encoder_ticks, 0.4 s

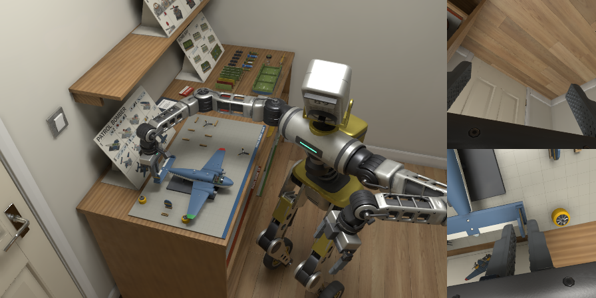R joints 90 63 -90 71 -90 90 -114, 493 -456 136, 1 0 -100, 85 53 1, 15. L joints -8 107 28 128 110 -76 15, 359 281 271, 29 -17 -94, 50 86 0, 110. Torso joints 390. Base. Camera 951 565 1228, -46 -58 -67, -76 65 -3
3075,2762,1021,2856,1027,3068,754,15,1955,3263,2372,3504,3304,1189,2214,110,390,0,0,2048

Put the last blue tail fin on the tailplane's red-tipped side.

3070,2716,1029,2909,1023,3073,854,19,1954,3263,2372,3504,3304,1189,2214,110,390,0,0,2048
